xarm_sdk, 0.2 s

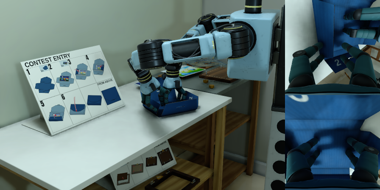R 402 -104 794, 0 0 -100, -63 -78 0, 70, tips 18 -43 129, 19 43 129, -19 43 129, -19 -43 129. L 422 23 831, -29 -35 -89, -57 -69 45, 45, tips 19 30 131, 19 -31 131, -19 -31 131, -19 30 131. Base. Camera -155 1505 1394, 38 -87 -31, -92 -40 -1
right.set_servo_cartesian([401.7, -103.6, 793.6, 179.9, -0.1, -39.2])
right.set_gripper_position(532)
right.move_thumb(18.3, -43.1, 129.1)
right.move_index(18.6, 43.0, 129.4)
right.move_middle(-18.6, 43.4, 129.3)
right.move_ring(-18.6, -42.8, 129.1)
left.set_servo_cartesian([422.0, 22.9, 830.9, 153.1, -0.1, -39.7])
left.set_gripper_position(343)
left.move_thumb(18.5, 30.0, 131.2)
left.move_index(18.6, -31.3, 131.4)
left.move_middle(-18.6, -30.7, 130.8)
left.move_ring(-18.6, 29.7, 131.1)
base.move(0.0, 0.0, 0.0)

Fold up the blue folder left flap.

right.set_servo_cartesian([400.8, -104.5, 785.0, 179.8, 0.1, -39.2])
right.set_gripper_position(514)
right.move_thumb(18.0, -42.8, 129.5)
right.move_index(18.6, 41.3, 130.1)
right.move_middle(-18.6, 40.3, 130.3)
right.move_ring(-18.6, -41.0, 130.0)
left.set_servo_cartesian([417.2, 16.2, 831.5, 153.0, 0.0, -39.7])
left.set_gripper_position(324)
left.move_thumb(18.5, 30.1, 131.2)
left.move_index(18.6, -28.3, 130.4)
left.move_middle(-18.6, -28.6, 130.4)
left.move_ring(-18.6, 29.8, 131.1)
base.move(-0.1, 0.0, 0.0)
